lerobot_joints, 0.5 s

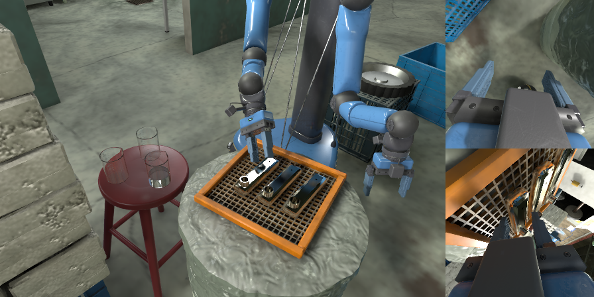R joints -43 38 69 15 -55 -144, 590 320 708, 42 68 -60, -25 72 65, 44. L joints 57 10 107 0 -107 -12, 316 586 590, 9 15 -98, 71 -70 -4, 94. Torso joints 387. Camera 1131 784 1303, -50 -59 -63, -76 65 0
{"right_j1.pos": -42.7, "right_j2.pos": 37.7, "right_j3.pos": 69.0, "right_j4.pos": 15.2, "right_j5.pos": -55.5, "right_j6.pos": -144.3, "right_grip.pos": 47, "left_j1.pos": 57.4, "left_j2.pos": 10.0, "left_j3.pos": 106.7, "left_j4.pos": -0.3, "left_j5.pos": -106.8, "left_j6.pos": -12.4, "left_grip.pos": 100, "t1.pos": 386.9}

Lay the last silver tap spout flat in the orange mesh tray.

{"right_j1.pos": -41.8, "right_j2.pos": 36.9, "right_j3.pos": 70.3, "right_j4.pos": 15.9, "right_j5.pos": -56.1, "right_j6.pos": -145.3, "right_grip.pos": 47, "left_j1.pos": 57.4, "left_j2.pos": 10.1, "left_j3.pos": 106.7, "left_j4.pos": -0.2, "left_j5.pos": -106.8, "left_j6.pos": -12.4, "left_grip.pos": 100, "t1.pos": 386.9}
